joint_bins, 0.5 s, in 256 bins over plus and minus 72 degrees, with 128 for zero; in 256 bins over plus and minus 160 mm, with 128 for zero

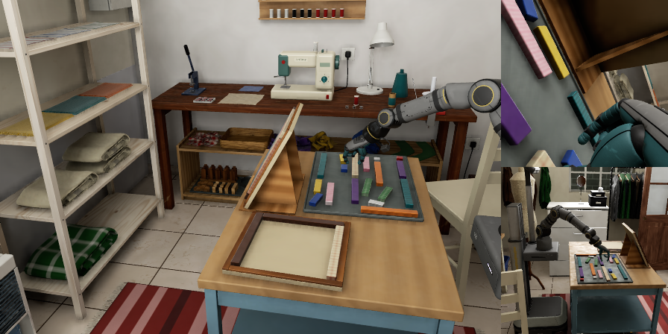R joints 50 40 15 82 5 20 -53, 508 -358 69, -1 -34 -94, 100 -1 -1, 17, tips 13 19 104, 13 60 105, 5 36 62. Torso joints 468. Base. Camera 536 1145 702, 21 -89 -40, -98 -21 -3

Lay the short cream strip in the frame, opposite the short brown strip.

139 149 134 100 127 134 111 54 128 128 128 128 128 128 128 128 128 128 128 128 128
